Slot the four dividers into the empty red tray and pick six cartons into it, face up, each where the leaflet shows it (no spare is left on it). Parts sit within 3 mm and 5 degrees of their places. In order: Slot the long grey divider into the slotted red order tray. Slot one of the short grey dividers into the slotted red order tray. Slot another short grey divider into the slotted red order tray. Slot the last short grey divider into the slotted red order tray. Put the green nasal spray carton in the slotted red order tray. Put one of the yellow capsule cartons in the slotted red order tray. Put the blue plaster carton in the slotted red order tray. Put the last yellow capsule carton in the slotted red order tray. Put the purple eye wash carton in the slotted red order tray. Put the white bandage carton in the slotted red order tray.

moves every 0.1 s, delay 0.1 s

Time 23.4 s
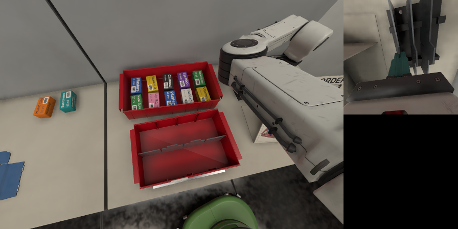C564 R612632356500600500479500598002e540562316 E476565

hold
R500493500
R500485500e497490504
R500472500e496484506
R500462499e495481506
R499455499500499500500e494479506
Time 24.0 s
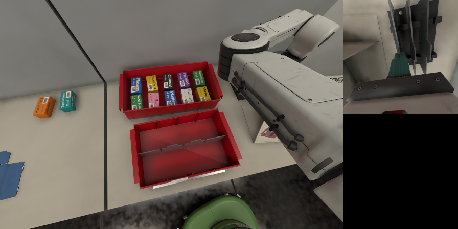C564 R612624356500600500479500598002e539556317 E476565

R496454497500498500500e492478506
R487455492500495500500
R477460486500492500500
R466472479499488500500
R459484474499485500500
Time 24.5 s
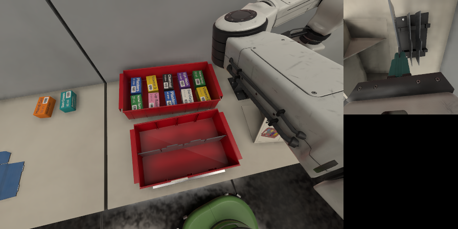C564 R607603352501600501472499596002e531549318 E476565

R454494471499483500500e453505480
R452498470499483500500e451506475
R451500469499482501500e454508472
R451500469499482501500e454501470
R451501469499482500500e452493467
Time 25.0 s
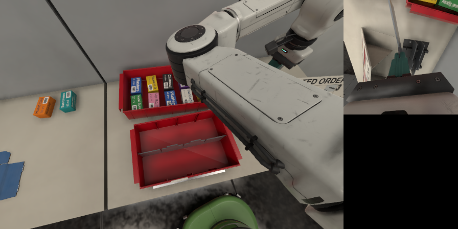C564 R581599336500600500442500582002e502551304 E476565

R451501469500482500500e453495462
R451501468499482500500e457502457
R451500469499483500500e461504453
R451500469499483500500e462504448
R451500469500482500500e466500445
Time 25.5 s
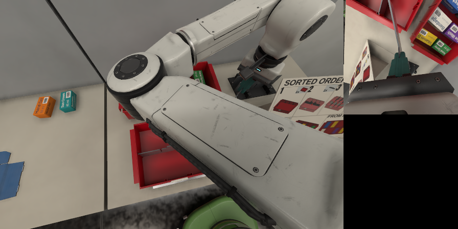C564 R558599321500600500422500562002e484550286 E476565

R452500469500482500500e467487444
R452500470499482500500e469483441
R451500470499483500500e475489436
R451500470500483500500e482496432
R452499469500482500500e488497431
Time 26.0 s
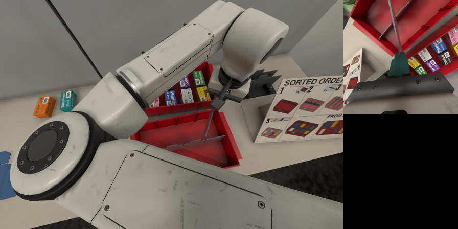C564 R532599305500600500406500534002e467546254 E476565

R452500469499482500500
R452500470499483500500
R452500470500483501500
R452500470500482501500
R454503471499483500500e511495445
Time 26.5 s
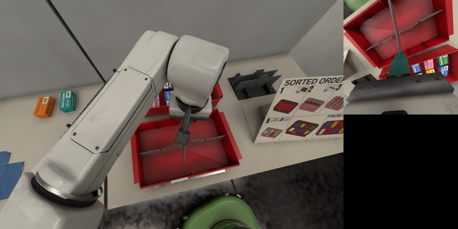C564 R505599288500600501400500499002e466545211 E476565

R460510475499486500500e512498456
R468518480500489501500e512503466
R480520488500493501500
R491516495500497500500
R498509499500499500500
